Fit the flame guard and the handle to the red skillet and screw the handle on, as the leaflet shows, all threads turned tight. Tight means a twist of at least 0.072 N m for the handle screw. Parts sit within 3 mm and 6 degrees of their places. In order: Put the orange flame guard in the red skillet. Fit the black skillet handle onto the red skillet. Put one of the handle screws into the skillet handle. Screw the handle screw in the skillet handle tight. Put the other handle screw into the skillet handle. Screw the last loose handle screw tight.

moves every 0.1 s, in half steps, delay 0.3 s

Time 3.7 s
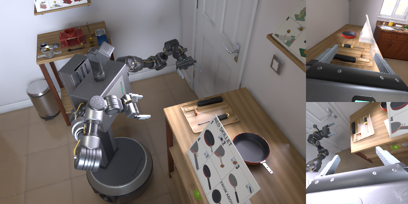C546 R472753491567559545533531411110e414735404 L542780582534515407406512468110e489817668

hold
R500496500 L500496500
R500488500e500488500 L500488500e500488500
R500478500e500476500 L500476500e500476500
R498466500e500464500 L500466500e498466500
R498456500e500458500 L498458500e500458500
R500446500e500452502 L498446500e504448501
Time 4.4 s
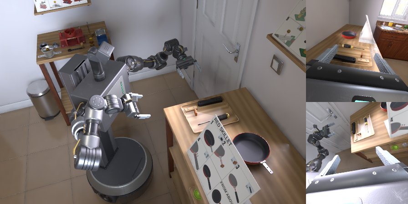C546 R472750491567559545533531411110e414732404 L542777582534515407406512468110e489815669

R500444500e499450502 L500444500e505446503
R500454500e498456500 L500454500e502454501
R500460500e500460500 L500458500e500460500
R500462500e502462500 L500462500e500462498
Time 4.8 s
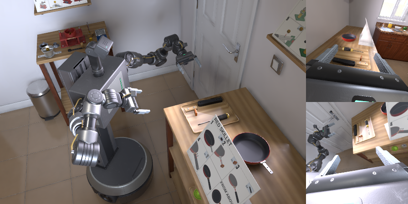C546 R472740491567559545533531411110e414723405 L542767582534515407406512468110e489805669

R500458500e500458500 L500458500e500458500
R500458498e500458500 L500460500e500460500
R500460498e500460498 L500460500e500460500
R500458500e500458500 L500458500e500458500
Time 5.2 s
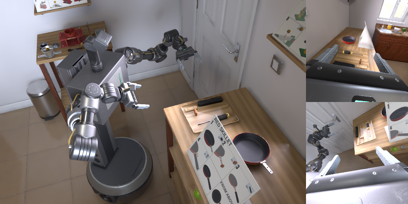C546 R472732491567559545533531411110e414714405 L542759582534515407406512468110e489797669

R500460500e500458500 L500458500e500458500
R500456500e500456500 L500456500e500458500
R498456500e500456500 L498456500e500458500
R498456500e500456500 L500456500e500458500
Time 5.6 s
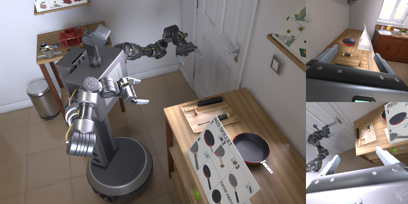C546 R472723491567559545533531411110e414706405 L542750582534515407406512468110e489788669

R500460500e500458500 L500458498e500458500
R500458500e500458500 L500458500e500458500
R500460500e500460500 L500460500e498460500
R500458500e500458500 L500460500e500460500
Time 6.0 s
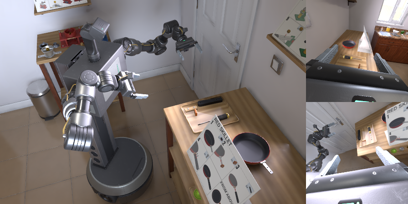C546 R472714491567559545533531411110e414697405 L542741582534515407406512468110e490779669

R500460500e500458500 L500460500e500460500
R500464500e501462498 L498464500e498464499
R500474500e501470498 L500474500e493472498
L500486500
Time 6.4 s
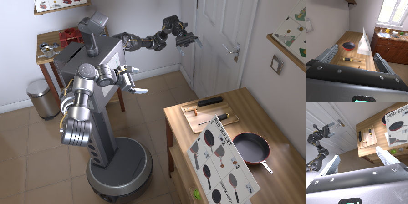C546 R472706491567559545533531411110e414688405 L542733582534515407406512468110e489771669

L500496500
hold
R500496500
hold
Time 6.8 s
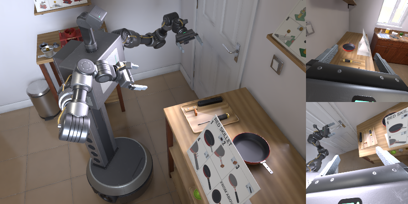C546 R472703491567559545533531411110e414685404 L542730582534515407406512468110e489767669

hold
B500500499
B500500494
B500500485
B500500475
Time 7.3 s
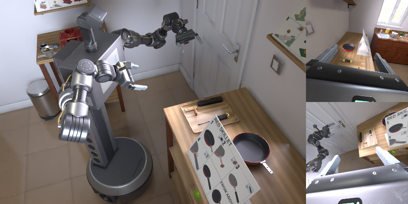C546 R472703491567559545533531411110e414685404 L542729582534515407406512468110e489767669

R497500497 L499498496 B500500465
L498498494 B500500456
B500500448
B500500442
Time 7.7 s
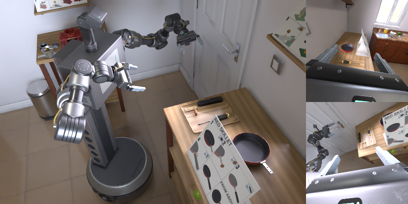C546 R468703488569559542528531409110e404685403 L543729575529515405404512473110e496767662

L499500498 B500500435
B500500429
B500500425
R496500498 L499498498 B500500421
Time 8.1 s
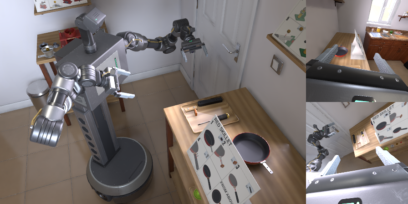C546 R457703476575559530513531406110e378685403 L545729550513515402401512488110e513767643

B500500418
B500500417
B500500417
B500500419
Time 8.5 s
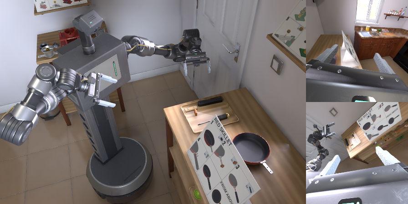C546 R437703464580559512491531405110e344685411 L540729516491515402401512511110e531767612

B500500420
B500500423
B500500428
B500500435
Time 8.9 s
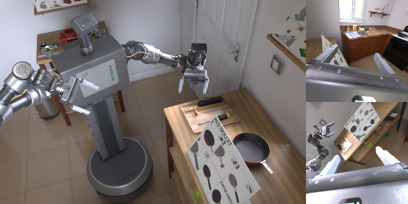C546 R414703456581559493469531410110e311685427 L526729481467515407407512535110e541767577

R502498501 B500500440
L501500503 B500500448
B500500455
R502500501 B500500465
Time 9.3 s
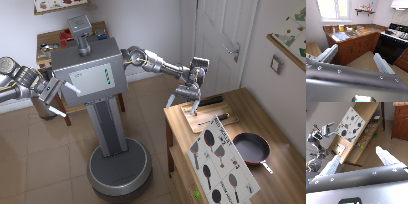C546 R393703453577559476451532419110e287685446 L508729455449515416416512553110e543767548

L502500501 B500500474
L504500501 B500500483
R502500501 L505500504
B504500501
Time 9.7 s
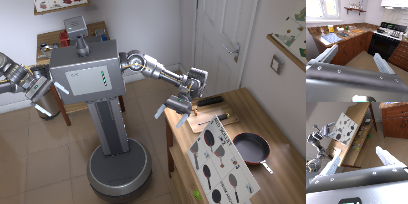C546 R381703454574559467441532426110e276685458 L495729442439515423423512563110e541767531

R502500501 B513500510
B523500517
B532501524
R504504489 B541501530
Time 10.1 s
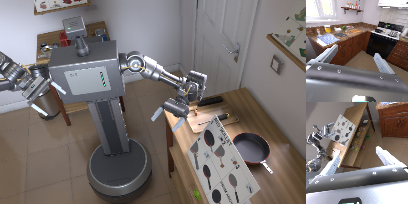C546 R379702454573559465440531426110e276685456 L494729440437515424424512564110e541767529

B550502536
B556502540
B561502543
R503500497 L503502499 B565503545
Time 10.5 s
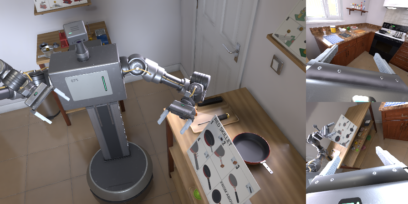C546 R390703438576559471446531422110e288684430 L505729433443515419420512558110e546767525

B569503550
B570503550
B570503549
B568503549
